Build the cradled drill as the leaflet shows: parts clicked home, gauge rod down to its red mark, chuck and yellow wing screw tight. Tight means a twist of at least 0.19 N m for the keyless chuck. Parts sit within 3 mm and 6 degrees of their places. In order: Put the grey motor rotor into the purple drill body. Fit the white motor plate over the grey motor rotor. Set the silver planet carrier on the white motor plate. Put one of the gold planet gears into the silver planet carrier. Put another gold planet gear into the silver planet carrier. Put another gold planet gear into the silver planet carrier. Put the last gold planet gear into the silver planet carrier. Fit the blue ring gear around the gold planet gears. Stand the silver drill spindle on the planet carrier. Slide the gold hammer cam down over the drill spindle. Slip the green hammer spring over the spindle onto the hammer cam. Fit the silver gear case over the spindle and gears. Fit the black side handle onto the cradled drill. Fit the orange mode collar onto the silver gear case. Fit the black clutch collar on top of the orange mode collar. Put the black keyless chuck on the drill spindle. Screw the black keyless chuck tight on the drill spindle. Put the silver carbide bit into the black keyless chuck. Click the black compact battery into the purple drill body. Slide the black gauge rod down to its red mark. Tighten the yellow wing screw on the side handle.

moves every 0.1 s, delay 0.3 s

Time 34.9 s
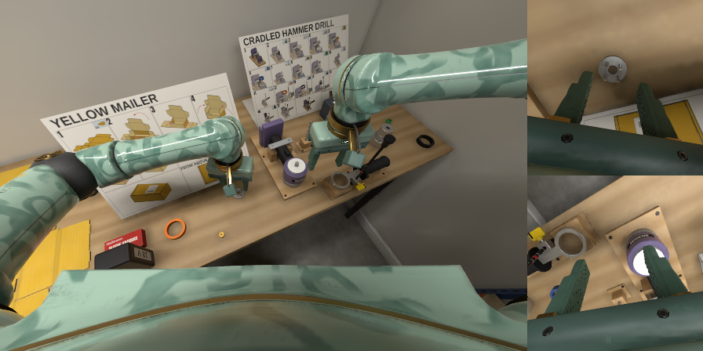C560 R541599312499600501402500483061e610528292 L477630315500600500400500509049e409576292

R550497486499496499500
R551500490500499499500
R552502493500502500500
R552505497499506500500
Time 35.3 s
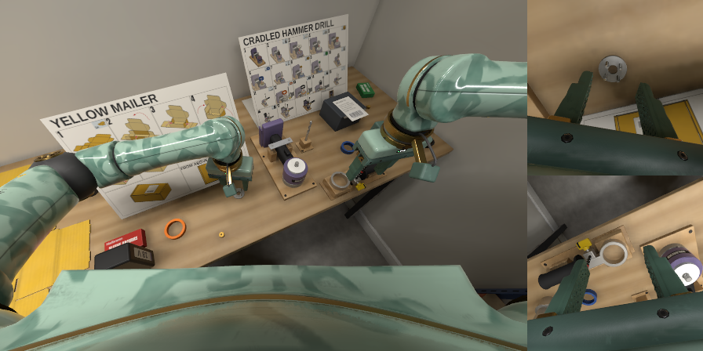C560 R562596305499600500403499476061e626530272 L477630315500600500400500509049e409576291

R552509500499509499500
R550515503500510499500
R547521506500510499500
R539526508500509499500
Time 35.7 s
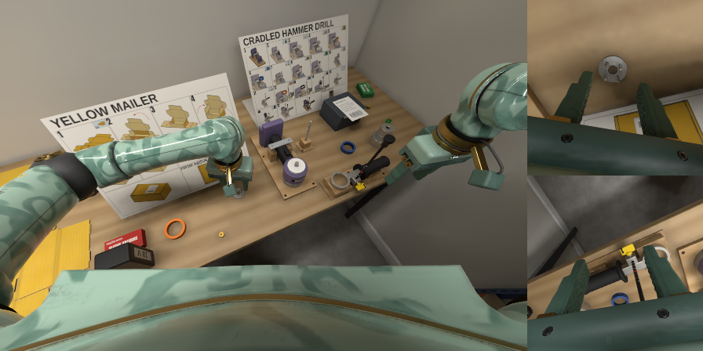C560 R584598303499600500401499483061e635535252 L477630315500600500400500509049e409576292

R529529509500508499500
R517525508
R508517505501502499500
R503508502
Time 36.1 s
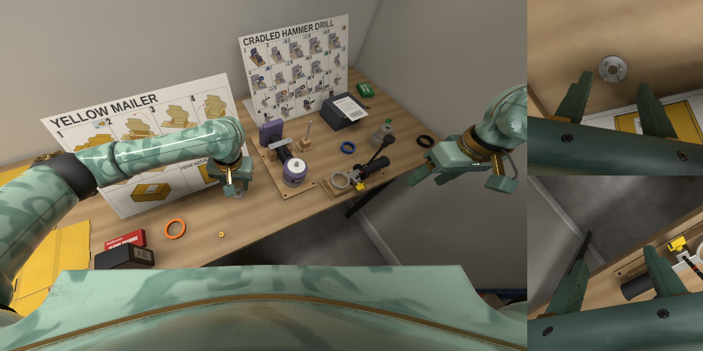C560 R599607306499600499400499495061e636537245 L477630315500600500400500509049e409576292

hold
R499500500500500500500
hold
L500501500
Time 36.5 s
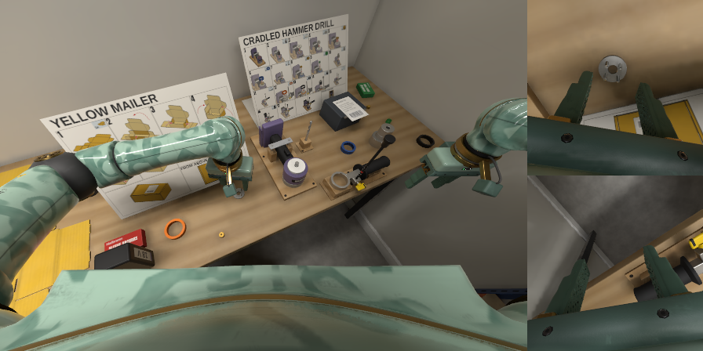C560 R603614308500600500400500499061e636538246 L477630315500600500400500509049e409576292

L501508500
L503515500
L502518499
L501517500
